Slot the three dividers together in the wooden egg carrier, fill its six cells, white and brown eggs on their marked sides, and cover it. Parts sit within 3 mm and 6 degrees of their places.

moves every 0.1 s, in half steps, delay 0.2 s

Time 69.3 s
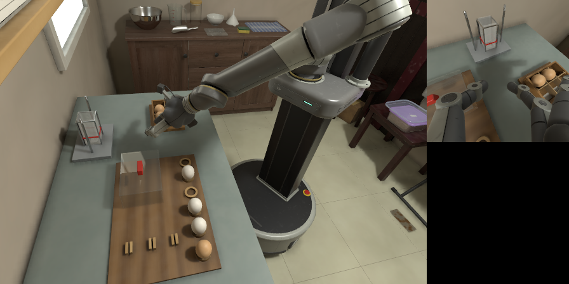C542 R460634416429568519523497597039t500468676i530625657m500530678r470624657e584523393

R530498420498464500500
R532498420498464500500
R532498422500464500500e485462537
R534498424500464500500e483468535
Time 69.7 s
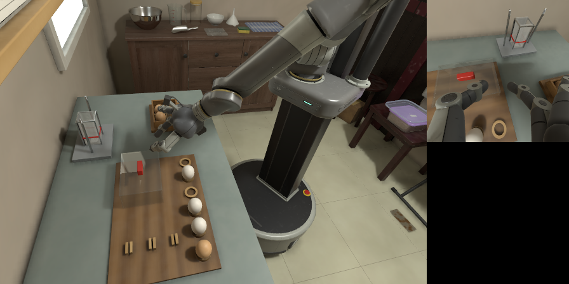C542 R467633398427568498496498600039t500468676i530625657m500530678r470624657e582512402

R536500423498464498500e479470537
R538500425498464498500e475472534
R538500427498464500500e473476532
R542500427498464500500e474480528
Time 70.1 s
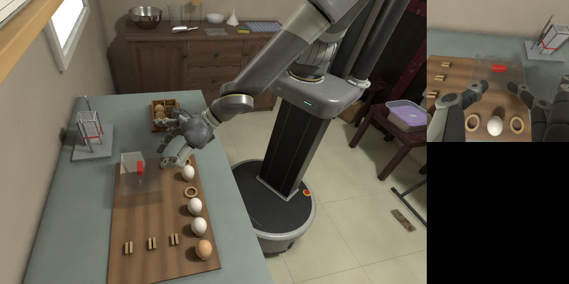C542 R475633380430568479469497595039t500468676i530625657m500530678r470624657e579506409

R544502429500462498500e474484526
R546502429500462498500
R547504431498464498500
R551504434498464500500
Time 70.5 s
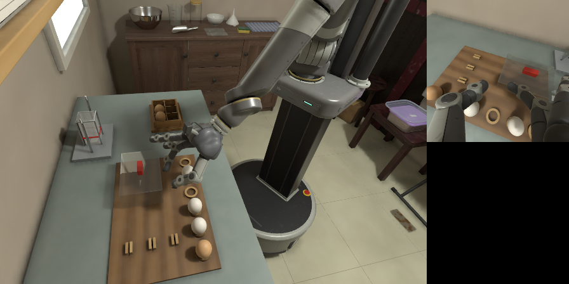C542 R484633364438568460444497583039t500468676i530625657m500530678r470624657e575503414

R553508436500464500500
R553510442500466498500
R548514450500470498500
R539516463498478498500
